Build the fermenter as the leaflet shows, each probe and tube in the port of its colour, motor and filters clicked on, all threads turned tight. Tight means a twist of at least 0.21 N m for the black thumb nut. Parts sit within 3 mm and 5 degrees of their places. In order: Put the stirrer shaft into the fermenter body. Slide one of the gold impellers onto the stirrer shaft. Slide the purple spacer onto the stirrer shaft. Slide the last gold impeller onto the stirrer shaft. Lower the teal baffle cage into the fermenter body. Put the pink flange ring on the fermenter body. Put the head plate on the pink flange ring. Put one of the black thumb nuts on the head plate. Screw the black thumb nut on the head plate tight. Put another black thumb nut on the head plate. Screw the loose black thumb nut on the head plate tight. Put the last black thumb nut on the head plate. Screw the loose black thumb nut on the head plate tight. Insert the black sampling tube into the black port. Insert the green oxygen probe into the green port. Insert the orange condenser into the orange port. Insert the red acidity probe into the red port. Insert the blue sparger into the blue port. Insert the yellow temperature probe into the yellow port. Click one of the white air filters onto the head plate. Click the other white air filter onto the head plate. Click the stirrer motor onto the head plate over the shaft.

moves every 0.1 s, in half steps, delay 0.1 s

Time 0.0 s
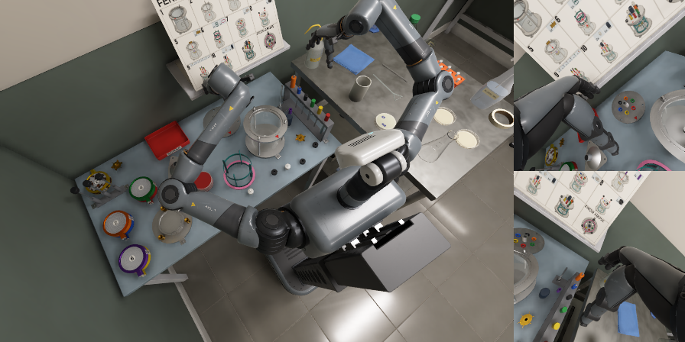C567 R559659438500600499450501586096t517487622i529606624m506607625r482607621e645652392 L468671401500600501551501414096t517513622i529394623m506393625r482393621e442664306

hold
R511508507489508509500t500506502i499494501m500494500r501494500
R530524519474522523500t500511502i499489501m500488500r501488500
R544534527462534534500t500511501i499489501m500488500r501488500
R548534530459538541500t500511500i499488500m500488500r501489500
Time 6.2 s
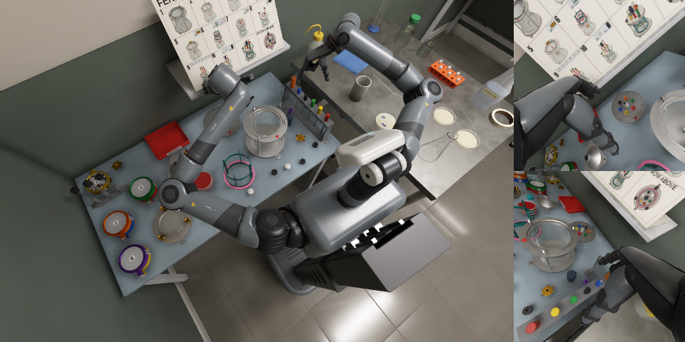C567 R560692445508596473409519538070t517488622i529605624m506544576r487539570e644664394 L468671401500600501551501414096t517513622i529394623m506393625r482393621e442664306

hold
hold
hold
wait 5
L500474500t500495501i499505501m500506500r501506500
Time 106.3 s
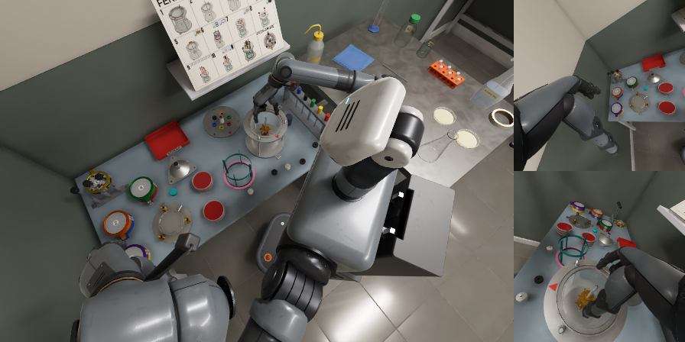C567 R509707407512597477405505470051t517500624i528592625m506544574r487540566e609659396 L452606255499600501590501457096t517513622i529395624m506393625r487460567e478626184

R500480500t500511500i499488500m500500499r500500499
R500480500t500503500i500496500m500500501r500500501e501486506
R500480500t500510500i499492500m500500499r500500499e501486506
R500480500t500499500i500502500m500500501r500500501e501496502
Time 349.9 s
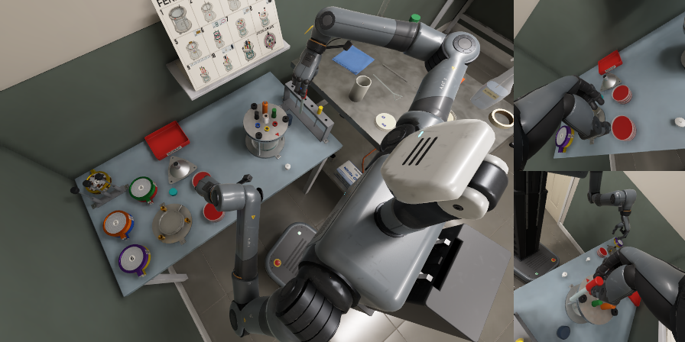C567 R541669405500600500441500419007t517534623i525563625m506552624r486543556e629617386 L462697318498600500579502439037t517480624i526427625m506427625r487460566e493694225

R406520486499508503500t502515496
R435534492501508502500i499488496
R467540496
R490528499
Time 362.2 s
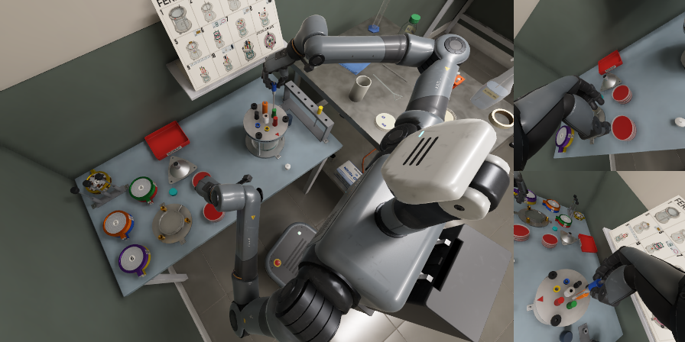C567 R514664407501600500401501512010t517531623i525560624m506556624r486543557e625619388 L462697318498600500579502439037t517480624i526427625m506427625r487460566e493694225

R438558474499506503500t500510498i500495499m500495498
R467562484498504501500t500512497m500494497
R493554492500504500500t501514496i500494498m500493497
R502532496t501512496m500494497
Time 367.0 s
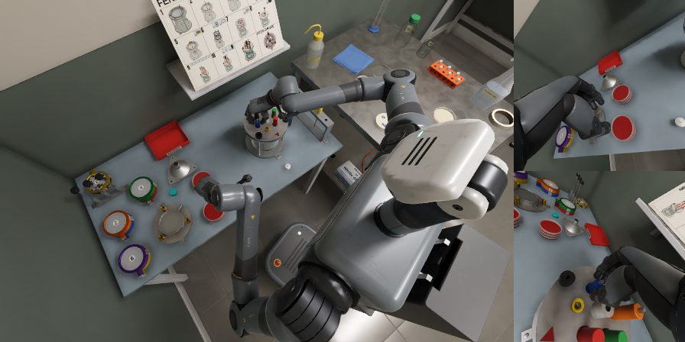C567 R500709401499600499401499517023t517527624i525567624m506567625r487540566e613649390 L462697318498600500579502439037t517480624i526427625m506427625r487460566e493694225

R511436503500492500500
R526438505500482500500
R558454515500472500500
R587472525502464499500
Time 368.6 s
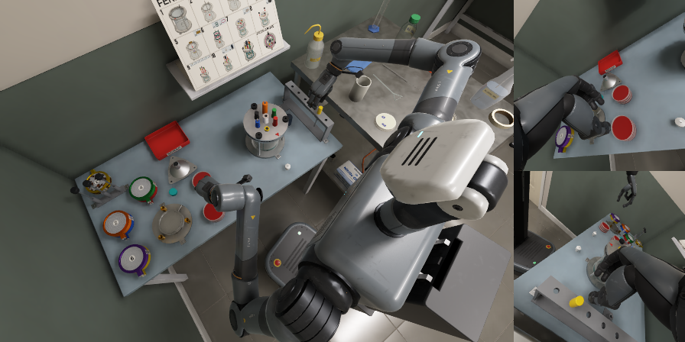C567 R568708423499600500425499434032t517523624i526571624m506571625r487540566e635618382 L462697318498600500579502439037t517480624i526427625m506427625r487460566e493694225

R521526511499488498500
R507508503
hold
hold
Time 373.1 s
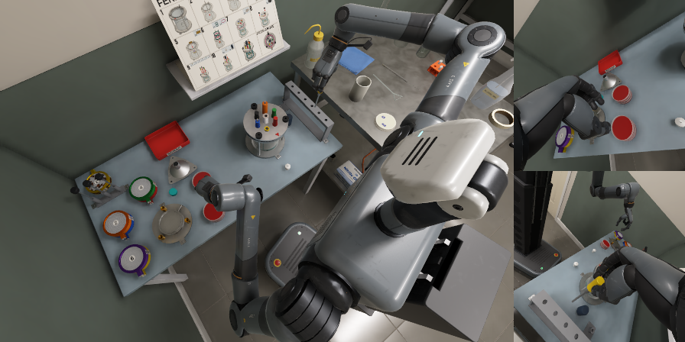C567 R563677418500600501435500424009t517535623i525563624m506558624r486543557e634604378 L462697318498600500579502439037t517480624i526427625m506427625r487460566e493694225

R419464441498488501500
R415470444498488501500
R408476448500488500500e456574543
R405482454500488500500
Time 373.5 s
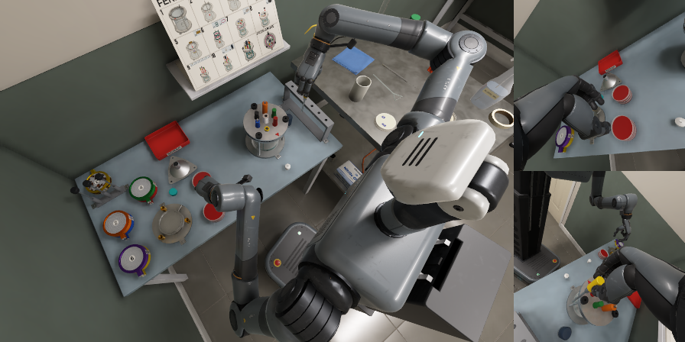C567 R544666403500600500444500417009t517535623i525563624m506558624r486543557e631615384 L462697318498600500579502439037t517480624i526427625m506427625r487460566e493694225

R399492460499486503500
R398506470499486503500
R407528485500488500500
R423548499500488500500
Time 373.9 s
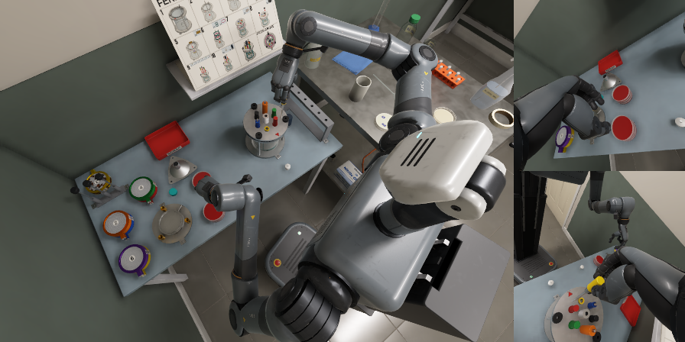C567 R522665395500600500453500412009t517535623i525563624m506558624r486543557e613630393 L462697318498600500579502439037t517480624i526427625m506427625r487460566e493695225

R454554509
R484548512
R500530507
hold
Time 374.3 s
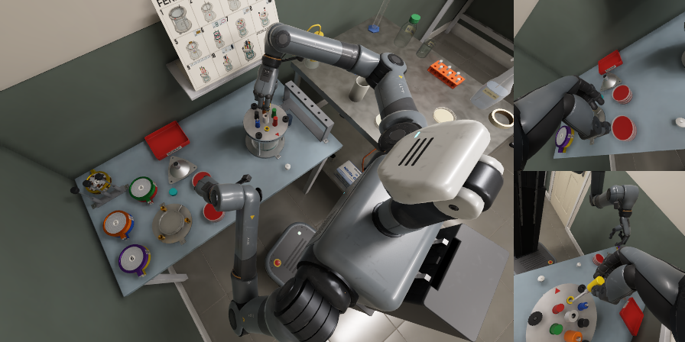C567 R510675396501600500458500409009t517535623i525563624m506558624r486543557e601639395 L461697318498600500579502439037t517480624i526427625m506427625r487460566e493695225

hold
hold
hold
hold
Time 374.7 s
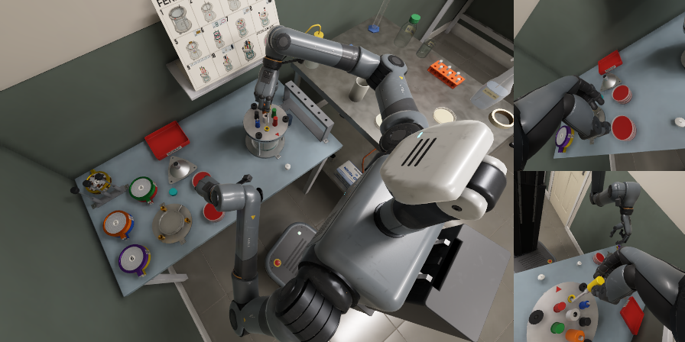C567 R511677396500600500458500409009t517535623i525563624m506558624r486543557e601639395 L462697318498600500579502439037t517480624i526427625m506427625r487460566e493695225

hold
R502508508488500500500
R503516512479500501500
R501522509484498500500
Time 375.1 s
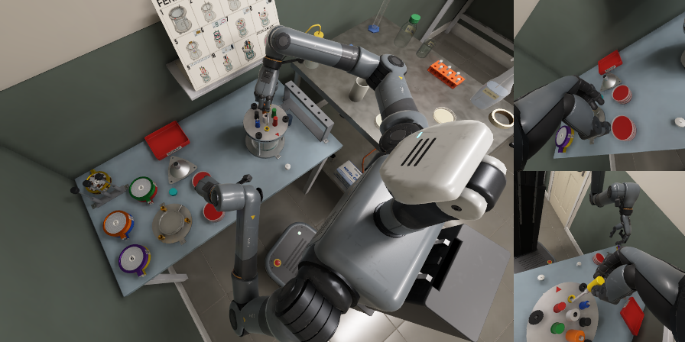C567 R511677396500600497458497410009t517535623i525563624m506558624r486543557e600640395 L462697318498600500579502439037t517480624i526427625m506427625r487460566e493695225

R498522504
R500512500
hold
hold
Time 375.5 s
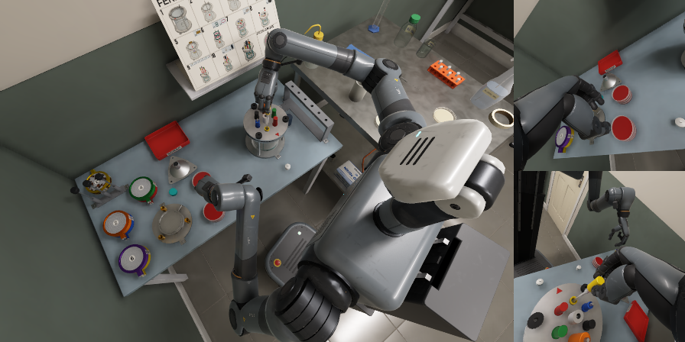C567 R511682397500599489458490410009t517535623i525563624m506558624r486543557e599643395 L462697318498600500579502439037t517480624i526427625m506427625r487460566e493695225

Rt501513496i499491497m500495498
R498504501
R498528501e499504498
R500554500e502512496
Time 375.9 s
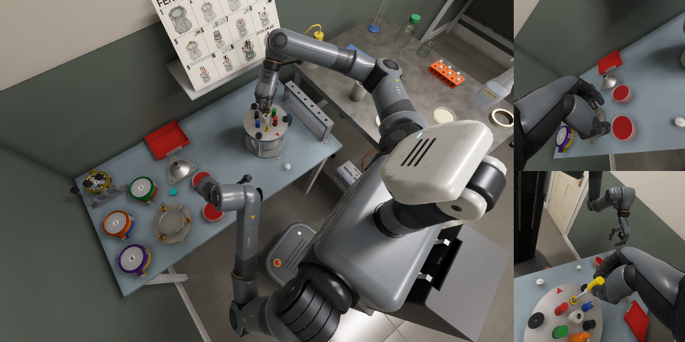C567 R511682397500599490458491410009t516535623i525563624m506558624r486543557e599643395 L462697318498600500579502439037t517480624i526427625m506427625r487460566e493695225

R500572500
R500582500
R499572498
R500556500
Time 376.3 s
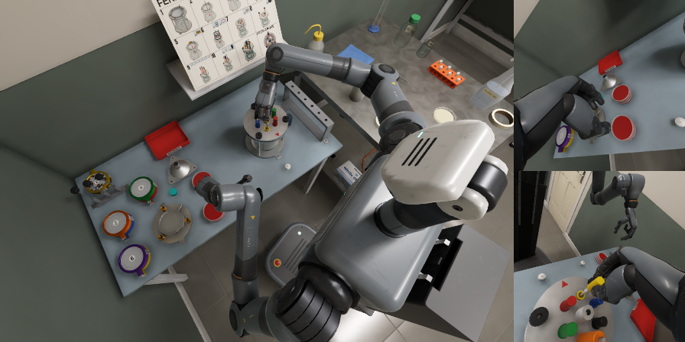C567 R511694397500599490458491410009t516535623i525563624m506558624r486543557e598647393 L462697318498600500579502439037t517480624i526427625m506427625r487460566e493694225

R500542500
R502536499
R500520500
hold
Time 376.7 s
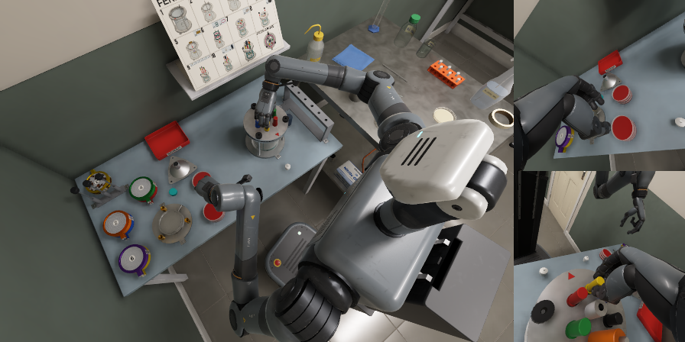C567 R511707397500599489458491410009t516535623i525563624m506558624r486543557e598652392 L462697318498600500579502439037t517480624i526427625m506427625r487460566e493694225

hold
Rt502510497i500494498m500496498
Rt501503499i500498499m500499499
Rt500499500i500501500m500501500
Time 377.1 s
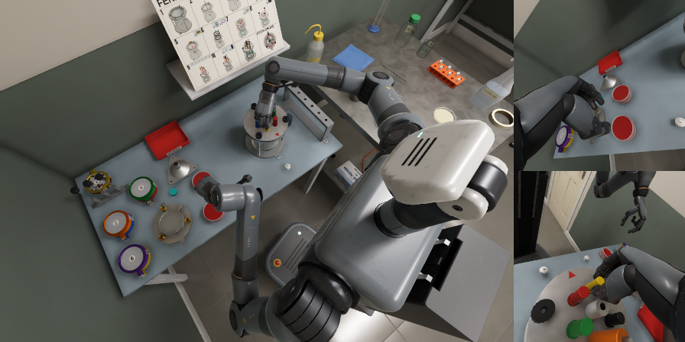C567 R511708397500599490458491410009t516535623i525563624m506559624r486543557e597652392 L462697318498600500579502439037t517480624i526427625m506427625r487460566e493694225

Rt500499500i500501500m500501500
Rt500498500i500502500m500502500
Rt500498500i500502500m500503500
Rt500496500i500503500m500504500
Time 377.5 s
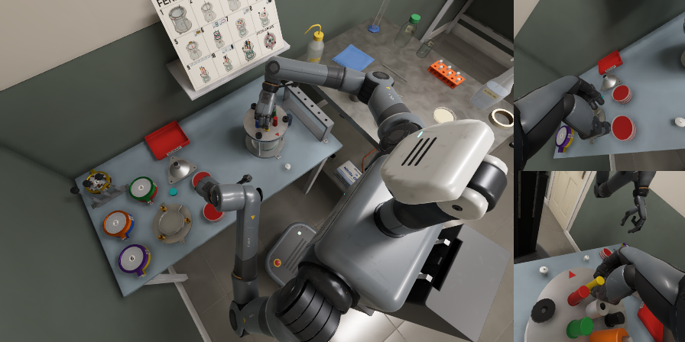C567 R511708397500599490458491410013t516533623i525565624m506560624r486543557e597652392 L462697318498600500579502439037t517480624i526427625m506427625r487460566e493694225

Rt500497500
Ri500501500m500501500
Rt500498500m500501500r500499502
Ri500499500m500501500r500498506
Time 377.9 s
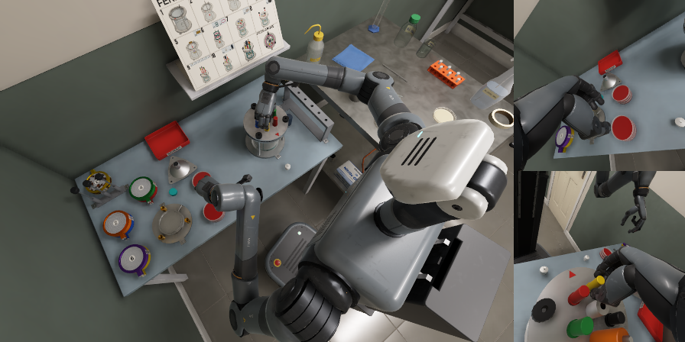C567 R511708397500599490458491410019t516530623i525568624m506564624r486543557e597652392 L462697318498600500579502439037t517480624i526427625m506427625r487460566e493694225

Ri500498500m500502500r500497507
Ri500498500r500498506
R502496499t501496500i500502500m500504500r500500505
R502474499t501490500i501508500m500509500
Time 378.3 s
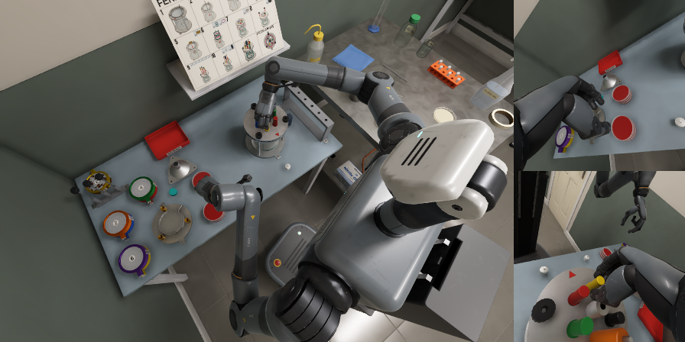C567 R511708397500599490458491410021t516529623i525566624m506566624r487540564e597652392 L462697318498600500579502439037t517480624i526427625m506427625r487460566e493694225

R502452496500502500500t500489500i501509500m500510500
R510448482500508500500t500492500r500500501
R524462462502516499500e557468501
R540492441504524500500
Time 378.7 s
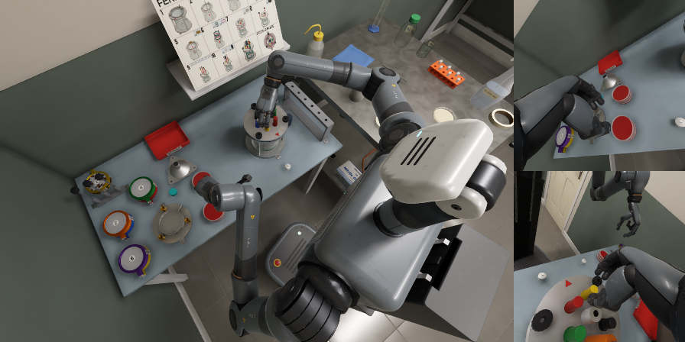C567 R512699395500600490454491411041t517518623i526575624m506575624r487540566e601649393 L461697318498600500579502439037t517480624i526427625m506427625r487460566e493694225

R548524425504528500500
R552550423504528500500
R546566433504528500500
R539580444503526501500
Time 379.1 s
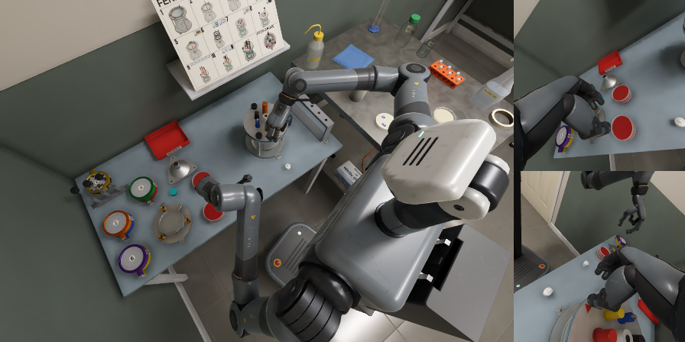C567 R523705380499600495437495423042t517518623i526576624m506576624r487540567e619643390 L462697318498600500579502439037t517480624i526427625m506427625r487460566e493694225

R534590456503524501500
R532596467503524498500
R529598474503524498500
R526598482504522500500e518532483
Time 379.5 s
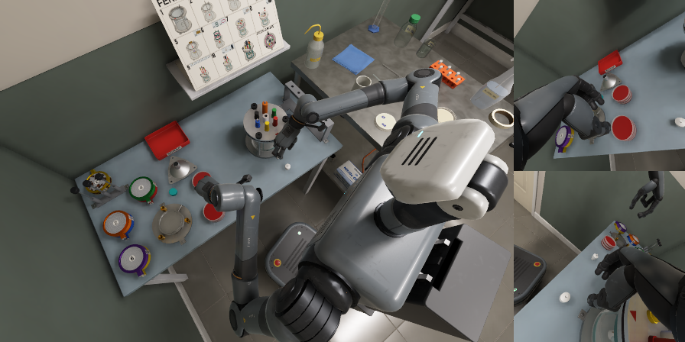C567 R530725370500600497423498436042t517518623i526576624m506576624r487540567e629643385 L462697318498600500579502439037t517480624i526427625m506427625r487460566e493694225

R522592489504520500500e509538483
R518578494502518499500
R512556497502512499500
R506528499503506501500
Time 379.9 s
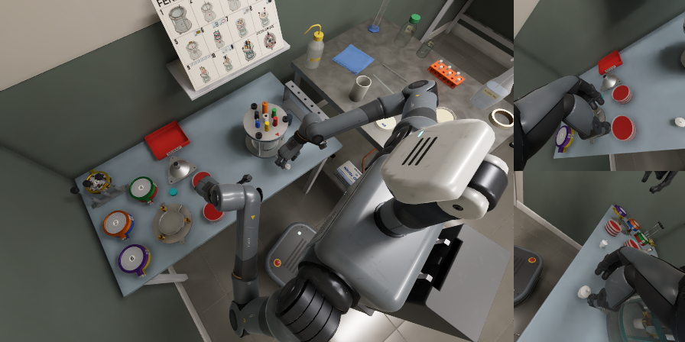C567 R535744368500600499415500448042t517518623i526576624m506576624r487540567e631651381 L462697318498600500579502439037t517480624i526427625m506427625r487460566e493694225

R500508500
hold
hold
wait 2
R503516501
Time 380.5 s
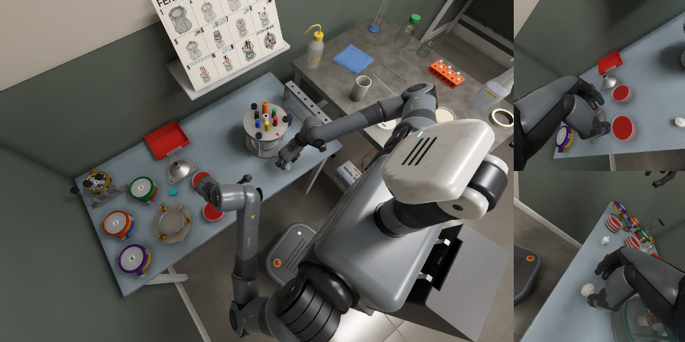C567 R535746368500600500414500449042t517518623i526576624m506576624r487540567e632654380 L462697318498600500579502439037t517480624i526427625m506427625r487460566e493694225

R505532501
R504538500
R503536501
R500522500
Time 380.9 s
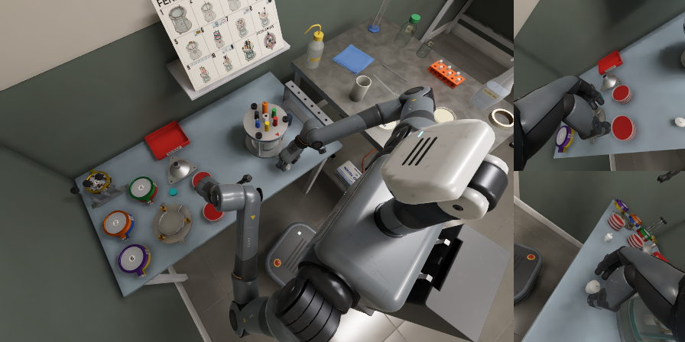C567 R536752368500600500414500449042t517518623i526576624m506576624r487540567e631657379 L462697318498600500579502439037t517480624i526427625m506427625r487460566e493694225

hold
hold
Rt500504500i500498500m500498500
Rt500506500i500496500m500496500
hold
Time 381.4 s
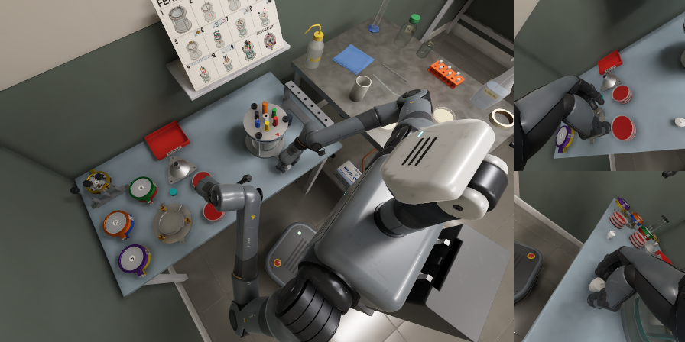C567 R536755368500600500414500449042t517518623i526576624m506576624r487540567e630659379 L462697318498600500579502439037t517480624i526427625m506427625r487460566e493694225

Rt500504500i500496500m500496500
Rt500504500i500496500m500496500
Ri500496500m500496500
Rt500503500i500496500m500496500
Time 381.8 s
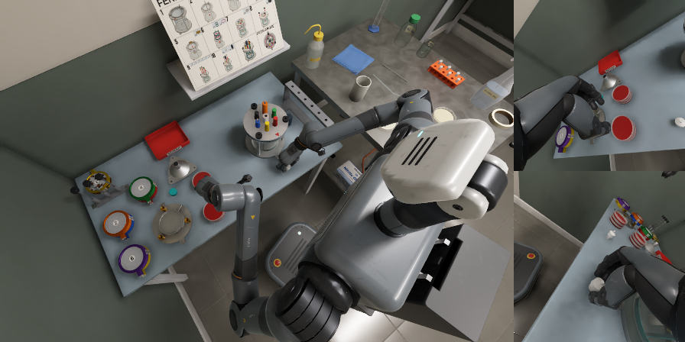C567 R536755368500600500414500449030t517524623i526570624m506571624r487540567e630659379 L462697318498600500579502439037t517480624i526427625m506427625r487460566e493694225

Rt500504500i500496500m500496500
Ri500496500m500496500
Rt500504500i500496500m500496500
Rt500499500i500501500m500496500
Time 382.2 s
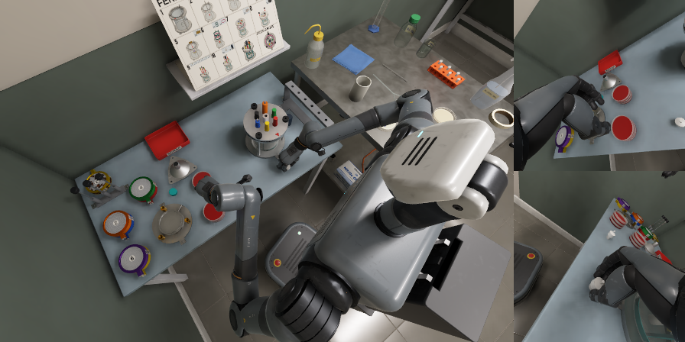C567 R536755368500600500414500449022t517528624i525566624m506566624r487540567e630659379 L462697318498600500579502439037t517480624i526427625m506427625r487460566e493694225

Rt500501500i500501500m500501500
Rt501508498i500497499m500498499r500500499
Rt501515496i499493498m500496498r500500497
Rt501509498i500495499m500496499
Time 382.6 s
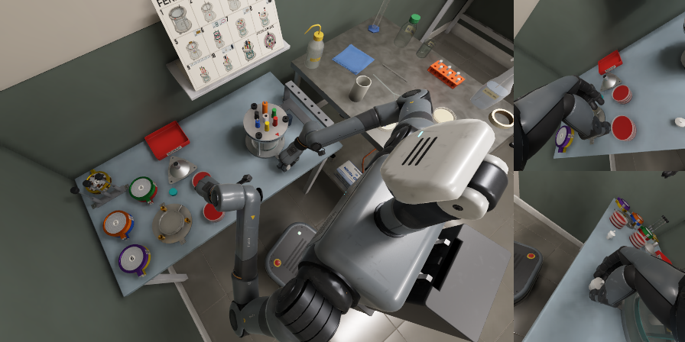C567 R536754368500600500414500449022t517527624i525566624m506565624r487540567e630659379 L462697318498600500579502439037t517480624i526427625m506427625r487460566e493694225

Rt501509498i500494499m500495499r500500497
Rt501510497i499493499m500494498r500500497
Rt501512497r500500497
Rt501513496i499493498m500493497r500500497
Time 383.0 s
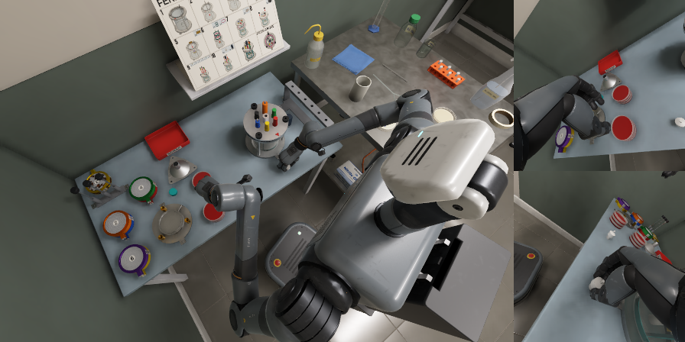C567 R536755368500600500414500449019t517530623i525565625m506564624r487540563e630659379 L462697318498600500579502439037t517480624i526427625m506427625r487460566e493694225

R500496500r500500497
R499480498500502500500m500494498
R494462494500504500500r500501497
R483444487500510500500
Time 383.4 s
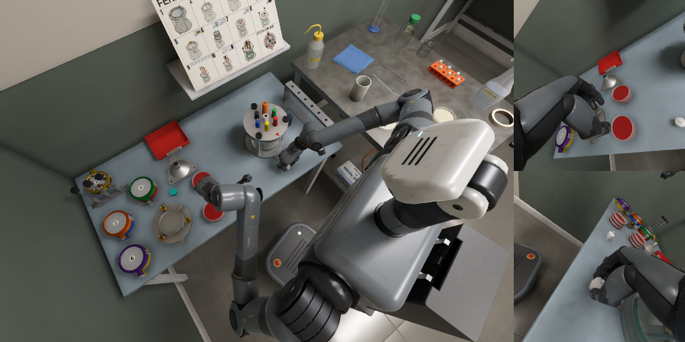C567 R536753368500600500414500450018t517530623i525565625m506564624r487540559e631658379 L462697318498600500579502439037t517480624i526427625m506427625r487460566e493694225

R469430483500514500500
R463420492499516498500
R459412506500516500500t501513497r500501499
R458408516500514500500
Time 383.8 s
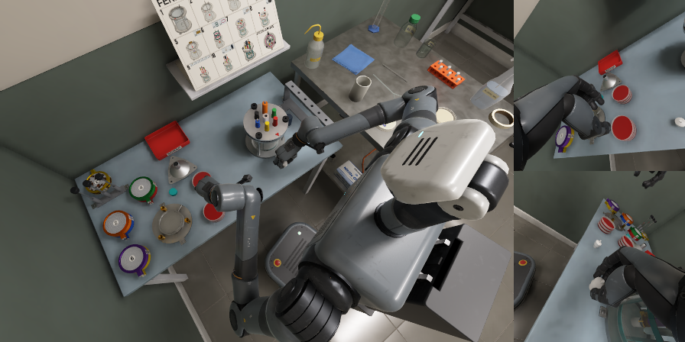C567 R530738366500600500409500458018t517530623i525565625m506564624r487541557e632655379 L462697318498600500579502439037t517480624i526427625m506427625r487460566e493694225

R462410523500512500500
R463412527500514500500
R462412530498514501500
R462412534498512501500
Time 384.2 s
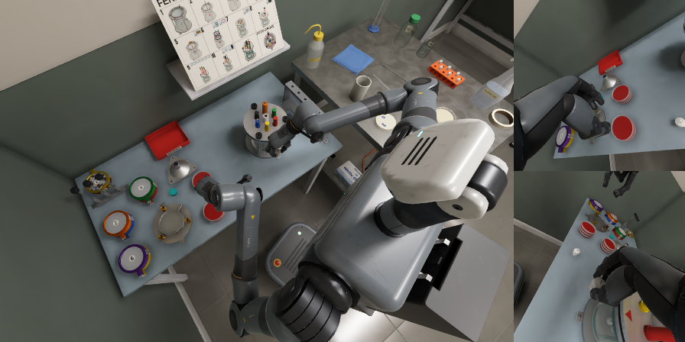C567 R521718371500600501405500468018t516530623i525565625m506564624r486542556e630649383 L462697318498600500579502439037t517480624i526427625m506427625r487460566e493694225

R463416539500512500500
R459420545500512500500
R458426551500512500500
R455438562500514500500
